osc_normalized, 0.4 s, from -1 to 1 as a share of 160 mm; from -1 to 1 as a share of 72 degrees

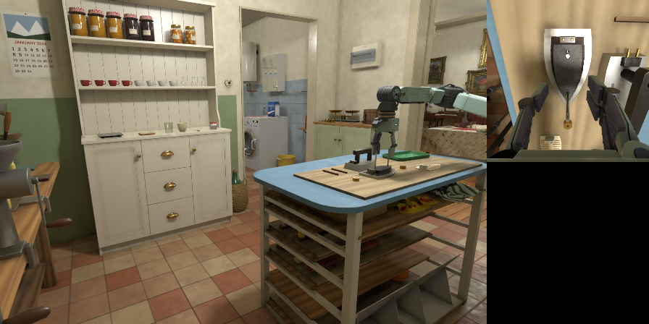R 736 60 891, 0 -1 -100, 86 -51 0, 63. Base. Camera 698 1400 1129, 47 -86 -22, -88 -48 -3

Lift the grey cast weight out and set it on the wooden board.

[-0.003, 0.002, -0.367, 0.000, 0.000, 0.000, -0.04, 0.000, 0.000, 0.000]
